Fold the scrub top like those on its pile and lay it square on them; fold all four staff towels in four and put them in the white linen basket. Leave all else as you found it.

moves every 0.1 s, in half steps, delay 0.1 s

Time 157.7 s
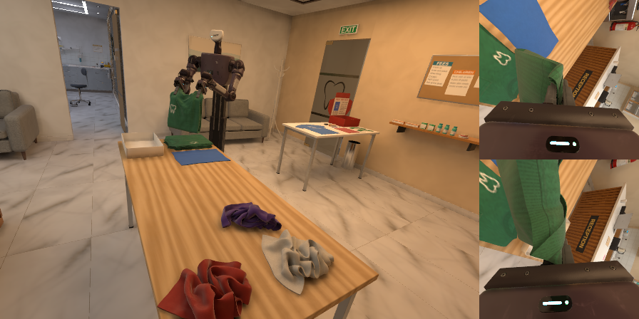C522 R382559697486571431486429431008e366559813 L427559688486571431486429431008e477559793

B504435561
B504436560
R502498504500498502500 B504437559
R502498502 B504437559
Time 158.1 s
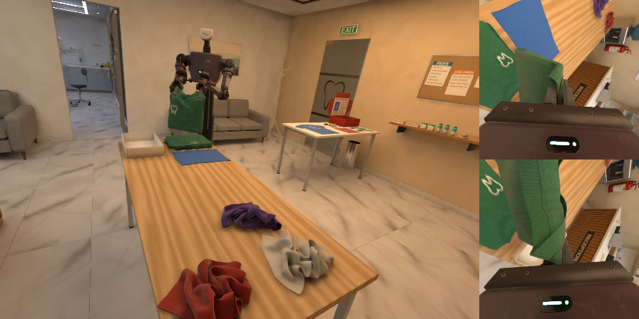C522 R384559693498571429497429429008e352559805 L430559691498571429498429429008e464559801

B504439557
B503441555
B503444553
B503446551
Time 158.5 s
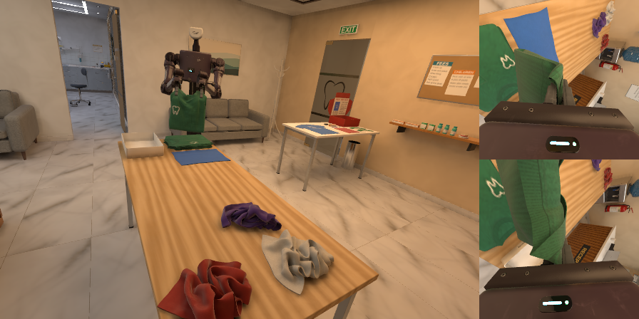C522 R387559688510571430511429430008e336559794 L432559695510571430510429430008e446559809

B503448548
B502451546
B502455543
B502458539
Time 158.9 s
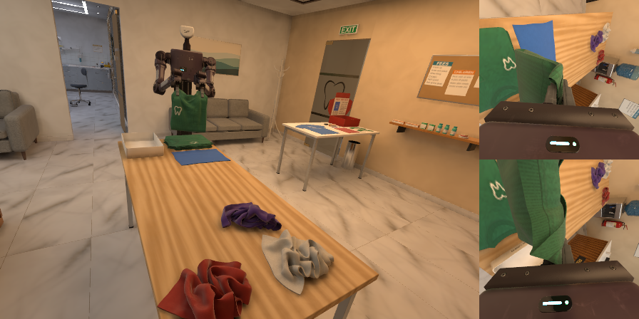C522 R390559684522571433522429433008e321559779 L434559699522571433521429433008e427559814

B502461536
B502464533
B501468530
B501472526
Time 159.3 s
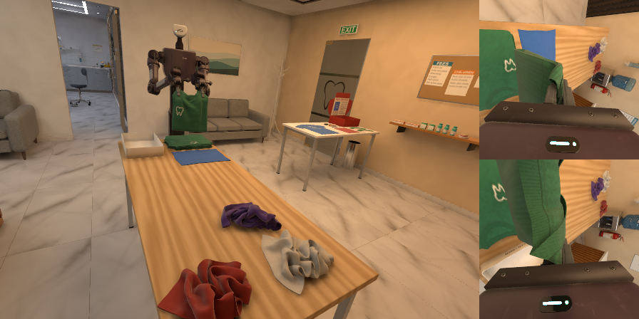C522 R393559682529571436529429435008e314559769 L435559701529571436529429435008e416559815

B500477522
B500481519
B500484515
B501488511
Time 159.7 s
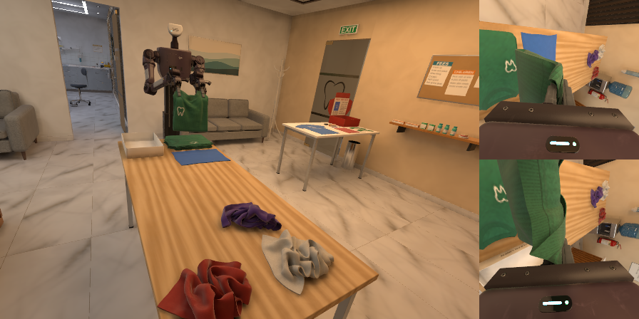C522 R395559681533571438533429437008e311559763 L435559703533571438533429437008e410559815

B500493506
hold
hold
hold
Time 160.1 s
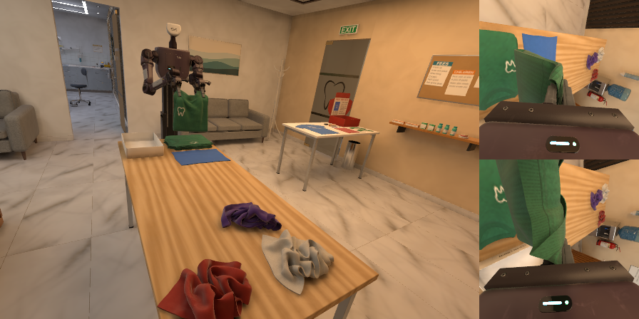C522 R395559681534571438534430438008e310559762 L435559703534571438534429438008e409559815

hold
hold
hold
hold
